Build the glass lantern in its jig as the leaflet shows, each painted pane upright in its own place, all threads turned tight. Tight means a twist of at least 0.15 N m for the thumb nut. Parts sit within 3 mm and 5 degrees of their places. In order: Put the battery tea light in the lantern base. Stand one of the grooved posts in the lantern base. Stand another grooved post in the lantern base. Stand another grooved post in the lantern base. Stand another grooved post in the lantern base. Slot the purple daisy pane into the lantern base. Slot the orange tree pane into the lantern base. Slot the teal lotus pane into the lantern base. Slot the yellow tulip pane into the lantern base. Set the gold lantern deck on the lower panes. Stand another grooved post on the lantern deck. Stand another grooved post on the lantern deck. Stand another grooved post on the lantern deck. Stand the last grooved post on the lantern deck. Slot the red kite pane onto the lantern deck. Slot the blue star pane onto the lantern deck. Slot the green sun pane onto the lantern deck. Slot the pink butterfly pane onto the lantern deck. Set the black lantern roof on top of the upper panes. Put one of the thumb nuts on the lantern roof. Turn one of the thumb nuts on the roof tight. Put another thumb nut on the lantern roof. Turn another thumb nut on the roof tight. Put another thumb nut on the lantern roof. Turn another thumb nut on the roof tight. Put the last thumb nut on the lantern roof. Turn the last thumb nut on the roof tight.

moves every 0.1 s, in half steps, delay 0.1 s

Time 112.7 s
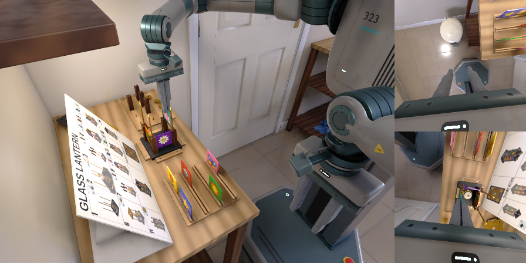C541 R473621416502600498414500450002e502549496 L556615312500600500450500586046e589543235

R502506500502498502500
hold
R504504498502500500500
hold
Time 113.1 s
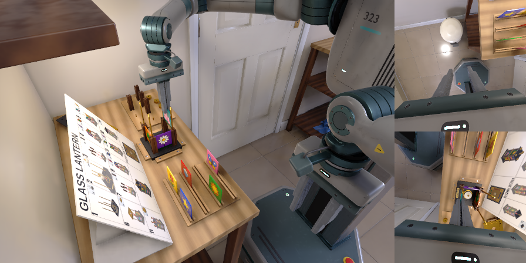C541 R473622416501600498414500449002e502550496 L556615312500600500450500586046e589543235

hold
hold
R504512498502500502500
R504528496
